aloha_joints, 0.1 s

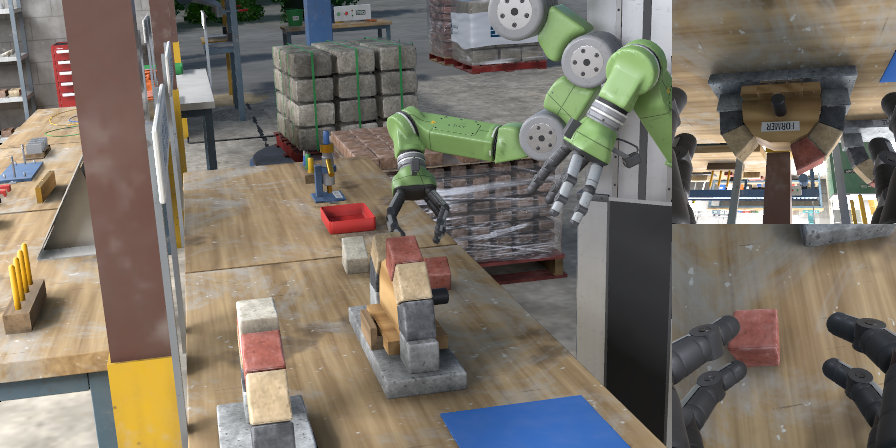R joints 85 -55 73 79 154 152 97, 235 -363 107, 52 36 -77, 58 -81 1, 58, tips 18 -37 146, 18 37 147, -18 37 147, -18 -37 147. L joints -23 -27 54 111 71 -140 -57, 400 -12 249, 31 -43 -85, 81 59 0, 126, tips 19 74 147, 18 -74 147, -18 -75 147, -18 74 147. Torso joints 818. Base. Camera 1828 535 652, -79 -55 -27, -55 83 -6
[-0.400, -0.472, 0.937, 1.943, 1.234, -2.447, -1.001, 1.00, 0.019, 0.074, 0.147, 0.018, -0.074, 0.147, -0.018, -0.075, 0.147, -0.018, 0.074, 0.147, 1.475, -0.953, 1.275, 1.377, 2.689, 2.645, 1.696, 0.46, 0.018, -0.037, 0.146, 0.018, 0.037, 0.147, -0.018, 0.037, 0.147, -0.018, -0.037, 0.147, 0.818, 0.000, 0.000, 0.000]

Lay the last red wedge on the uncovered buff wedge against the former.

[-0.401, -0.474, 0.949, 1.938, 1.242, -2.456, -0.992, 1.00, 0.019, 0.075, 0.147, 0.018, -0.074, 0.147, -0.018, -0.074, 0.147, -0.018, 0.074, 0.147, 1.576, -1.021, 1.264, 1.372, 2.645, 2.633, 1.563, 0.47, 0.018, -0.038, 0.146, 0.018, 0.037, 0.147, -0.018, 0.037, 0.147, -0.018, -0.037, 0.147, 0.815, 0.000, 0.000, 0.000]
